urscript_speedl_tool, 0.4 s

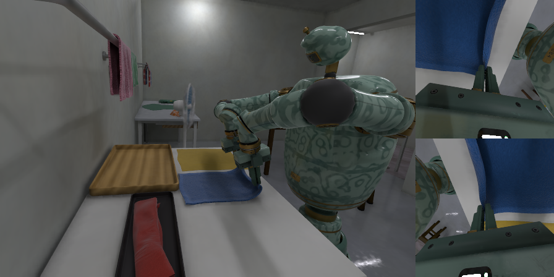R 151 330 847, 27 96 5, -94 27 -22, 5. L 186 331 696, 27 96 7, 93 -28 23, 5. Base. Camera 386, 1 26 97, 100 -6 0

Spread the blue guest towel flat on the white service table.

speedl(in_tool([0.000, 0.000, 0.000, 0.00, 0.00, 0.00]), a=5) # right
rq_move(241) # right
speedl(in_tool([0.001, -0.001, -0.003, 0.00, 0.00, 0.00]), a=5) # left
rq_move(240) # left
set_base([0.000, 0.000, 0.000])
